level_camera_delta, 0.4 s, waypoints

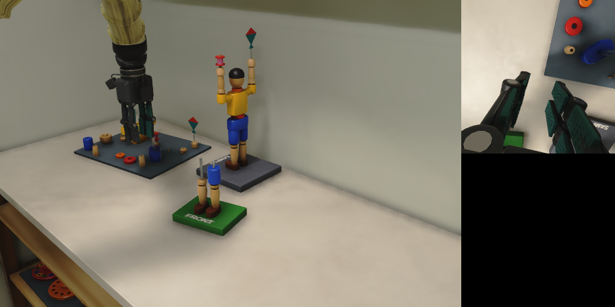R -253 452 1220, 0 100 -1, 68 0 74, 35. Base. Camera 598, -1 39 92, 100 3 0

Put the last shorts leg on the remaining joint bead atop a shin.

R402527605501500500500 B500500500
